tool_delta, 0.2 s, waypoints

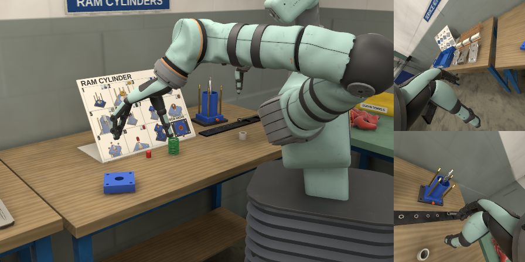R 168 380 1597, -2 100 3, 9 -3 100, 48, tips 13 9 105, 18 69 106, 4 69 106. L -100 268 754, 0 100 0, 100 0 2, 81, tips 13 10 103, 18 -89 104, 3 -90 105. Base. Camera 576, 0 33 94, 100 -1 0

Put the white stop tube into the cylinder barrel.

R491488541500498537501t500499500i500500500m500500500 L500500500 B500500500
